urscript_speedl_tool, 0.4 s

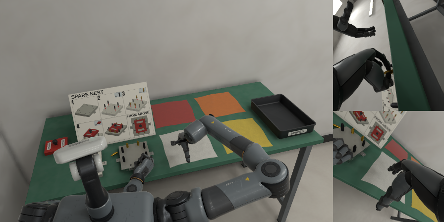R 39 857 888, 0 100 0, -19 0 98, 96, tips 17 -13 122, 29 106 123, 6 107 125, -18 107 121. L -173 916 909, -40 18 90, -84 32 -43, 0, tips 18 -33 107, 25 -55 109, 6 -44 65, -13 -42 58. Base. Camera 1778, -3 58 82, 100 6 0

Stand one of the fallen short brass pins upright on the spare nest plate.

speedl(in_tool([0.000, 0.000, 0.000, 0.00, 0.00, 0.00]), a=5) # right
rq_move(0) # right
set_thumb([0.000, 0.000, 0.000]) # right
set_index([0.000, 0.000, 0.000]) # right
set_middle([0.000, 0.000, 0.000]) # right
set_ring([0.000, 0.000, 0.000]) # right
speedl(in_tool([0.006, 0.003, 0.000, 0.00, 0.00, 0.00]), a=5) # left
rq_move(255) # left
set_thumb([-0.003, 0.002, 0.001]) # left
set_index([0.000, 0.000, 0.000]) # left
set_middle([0.000, 0.000, 0.000]) # left
set_ring([0.000, 0.000, 0.000]) # left
set_base([0.000, 0.000, 0.000])
